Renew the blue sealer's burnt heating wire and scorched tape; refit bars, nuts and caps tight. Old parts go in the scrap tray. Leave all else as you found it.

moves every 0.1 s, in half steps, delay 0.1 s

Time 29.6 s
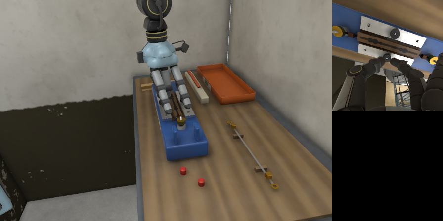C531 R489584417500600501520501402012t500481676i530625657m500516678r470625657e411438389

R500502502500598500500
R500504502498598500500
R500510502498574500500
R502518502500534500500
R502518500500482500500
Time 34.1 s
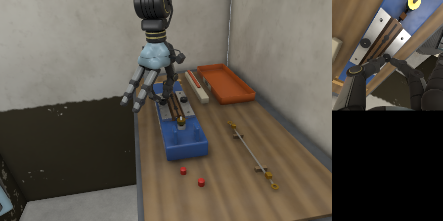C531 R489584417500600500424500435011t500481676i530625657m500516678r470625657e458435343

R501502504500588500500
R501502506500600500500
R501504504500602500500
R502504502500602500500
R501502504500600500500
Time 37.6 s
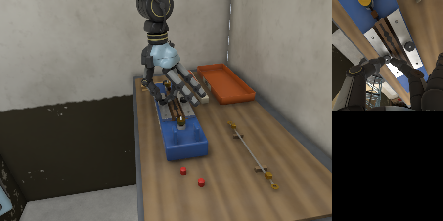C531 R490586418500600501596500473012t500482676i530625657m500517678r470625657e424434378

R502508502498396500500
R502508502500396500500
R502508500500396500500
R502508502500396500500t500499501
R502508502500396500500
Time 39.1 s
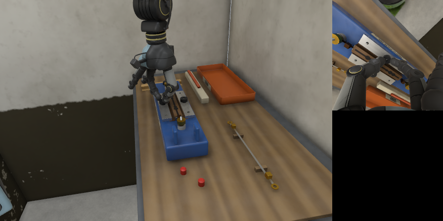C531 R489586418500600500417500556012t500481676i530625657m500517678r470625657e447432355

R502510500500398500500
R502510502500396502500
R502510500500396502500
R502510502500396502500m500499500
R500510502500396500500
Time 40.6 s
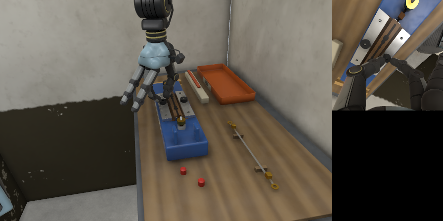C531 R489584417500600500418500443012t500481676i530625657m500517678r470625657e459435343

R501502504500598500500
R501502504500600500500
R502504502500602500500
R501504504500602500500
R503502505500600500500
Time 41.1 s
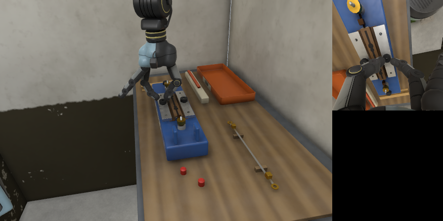C531 R489584418500600500405500532012t500481676i530625657m500517678r470625657e450432351

R503502505500600500500
R504502503500600500500
R504504503500600500500
R504504503500600502500
R502504502500600502500
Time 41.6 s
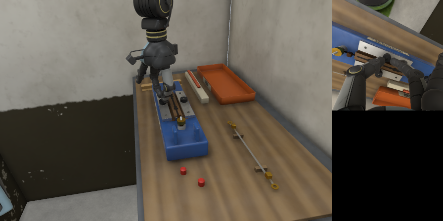C531 R489584418500600501469499595012t500481676i530625657m500517678r470625657e443431358

R502502500498600500500
R502502500498600500500e454490523
R504502501500600500500
R504504501500600500500
R504504501500600500500
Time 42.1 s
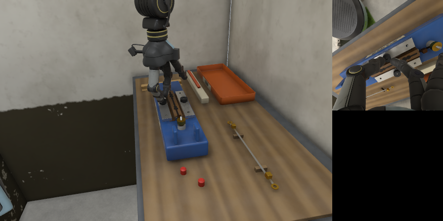C531 R490584418500600500558500581012t500481676i530625657m500517678r470625657e434431366

R502504500500600500500
R502504500500600500500
R502504498500600500500
R502502500500600500500
R500502500500600500500
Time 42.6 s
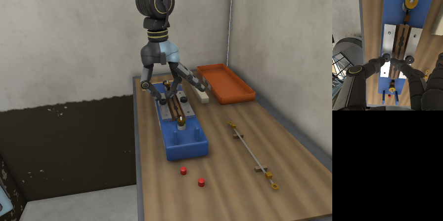C531 R490584418500600501600500502012t500481676i530625657m500517678r470625657e427432373

R500504500500600500500
R502504500498600500500
R502502500498600500500
R500502500500600500500
R500504500500600500500e453504525
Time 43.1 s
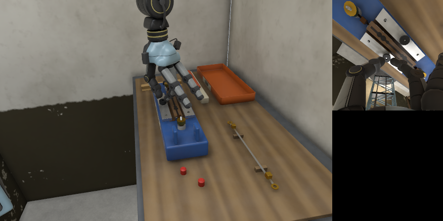C531 R490584417500600500561500421012t500481676i530625657m500517678r470625657e419435381

R500504502500600500500
R497504504500600500500
R500502502500600500500
R500502500500600500500
R500504502498598500500
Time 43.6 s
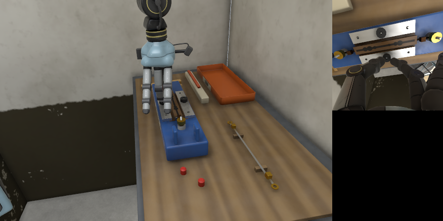C531 R489583417500600501472501404012t500481676i530625657m500517678r470625657e409439391

R500504502498596500500
R502508502500574500500
R502518502500536500500
R504520501500488500500
R504514501500440500500
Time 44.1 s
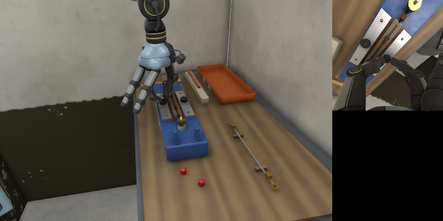C531 R489586417500600500432500427012t500482675i530625657m500517678r470625657e405444397

R502506500500412500500
R502506500498400500500m500499500
R502508502498396500500t500500501
R502508502500396500500t500500501
R502506500500398502500
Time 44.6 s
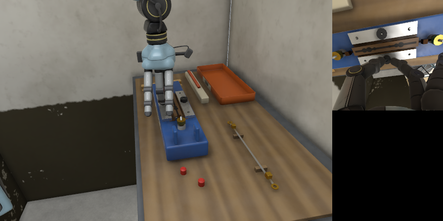C531 R490586417501600501512501401012t500482675i530625657m500517678r470625657e414438387

R502508500498398502500
R502508502498396500500e524480463
R502508502498396500500
R500510500498396500500
R502510500498396500500
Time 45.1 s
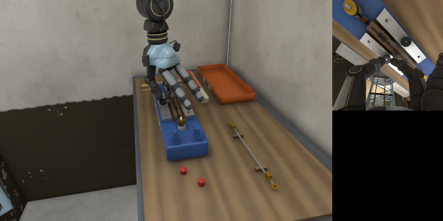C531 R490585418500600500587500451012t500482676i530625657m500517678r470625657e422434379

R502510500500398500500
R502510502500398500500
R502510500498398500500
R502510500498396500500t500499501
R502510502498396500500
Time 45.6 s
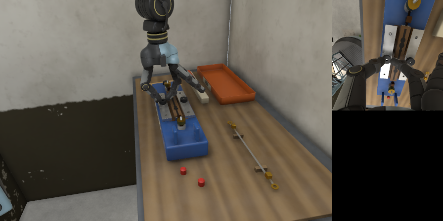C531 R490585418500600500591500540012t500482676i530625657m500517678r470625657e431432371

R502510500500398500500
R502510500500398500500
R502510500500396500500
R502510502500396500500
R502510502500398500500m500499499
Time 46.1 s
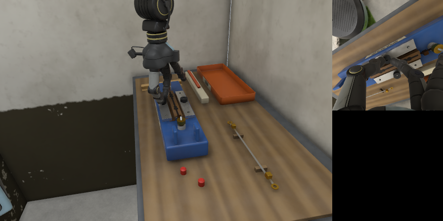C531 R489585418500600500522500598012t500482676i530625657m500517678r470625657e439432363

R502510500500398500500
R502510500500396500500
R500510502500396500500e519494469
R500510502500396500500t500498501m500499500e519496469
R500510502500396500500e522498465
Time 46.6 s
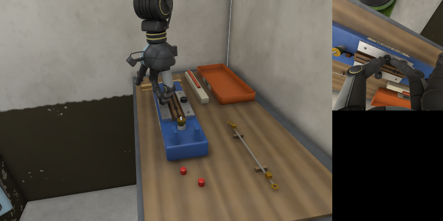C531 R489585418500600499434501575012t500482676i530625657m500517678r470625657e446432356

R502512500502398500500e525500462
R502512500502398502500
R500510500500396502500
R500512500500396500500
R500512500500398500500
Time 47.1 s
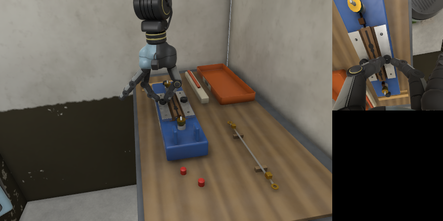C531 R489585417501600500400501492012t500482676i530625657m500517678r470625657e455434348

R502510500500398502500t500498501
R502510502500400502500t500498501
R502504502500430502500
R500496502500470500500
R500494502500492500500
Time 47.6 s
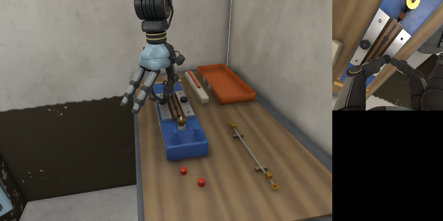C531 R489585417500600500427500431012t500481676i530625657m500516678r470625657e462436341

hold
Rt500500499
Rt500501499
R501504504500502500500
R501504504500534500500
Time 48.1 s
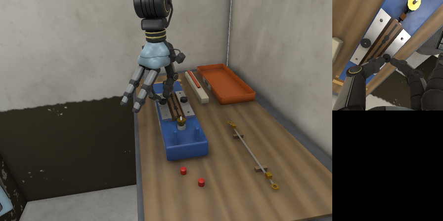C531 R489584417500600500428500431012t500481676i530625657m500516678r470625657e461436340

R501504504500572502500
R501502504500592502500
R501502504500598500500
R501502504500598500500
R501502504500598500500
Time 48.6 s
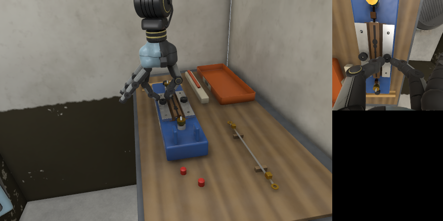C531 R489584418500600500400500504012t500481676i530625657m500516678r470625657e454433347

R501504504500598500500
R503504505498598500500
R501502504498598500500
R504502503500598500500
R504504501500598500500
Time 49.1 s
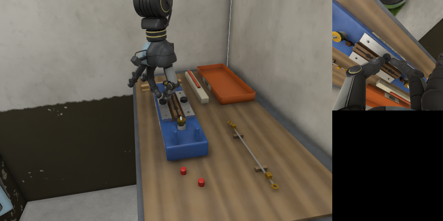C531 R489584418500600500442500581012t500481676i530625657m500516678r470625657e446431355

R504504501500596500500
R502504502500596500500
R502502502500598500500
R504502501500598500500
R504502501500598500500
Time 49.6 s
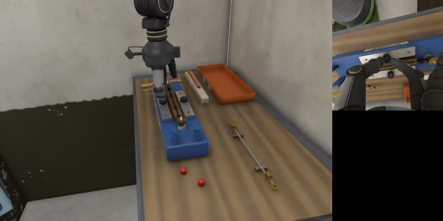C531 R490584418500600500528500596012t500481676i530625657m500516678r470625657e438431362

R502504500500598500500
R502504500500598500500
R502504500500596500500e458494521
R502502500500596500500
R502502500500598500500
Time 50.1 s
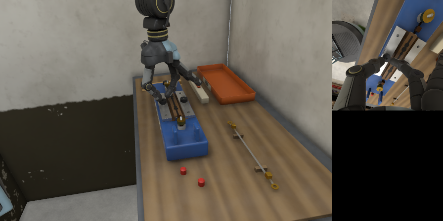C531 R490583418500600500593500537012t500481676i530625657m500516678r470625657e430431370

R502504498500598500500
R502504498500598500500
R500504500500598500500
R500502502500598500500
R502502500500596500500
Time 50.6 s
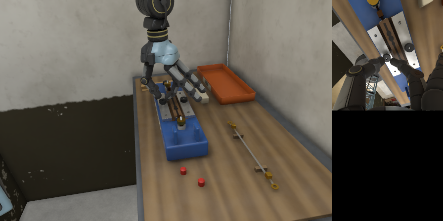C531 R490583417500600501586500448012t500481676i530625657m500516678r470625657e423433377

R500504500500596500500
R500504500500598500500
R500504502498598500500
R500502502498598500500
R500504502500598500500
